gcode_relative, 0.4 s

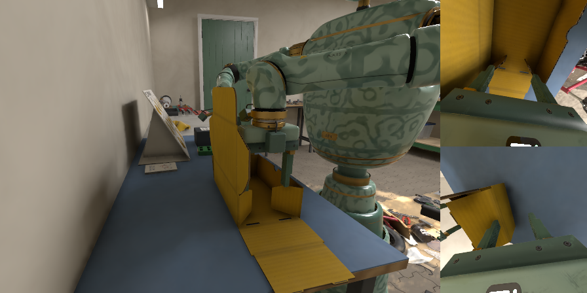R 464 -119 75, 13 55 -82, -18 -81 -57, 61. L 528 151 82, 0 1 -100, -97 24 0, 79. Base. Camera 793 490 278, -41 -87 -27, -90 43 -1

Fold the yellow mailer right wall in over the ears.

T1 G91 G1 X7.4 Y26.5 Z2.8 A-0.7 B-1.9 C-1.5 S60.8
T2 G91 G1 X0.0 Y0.0 Z0.0 A0.0 B0.0 C0.0 S78.8
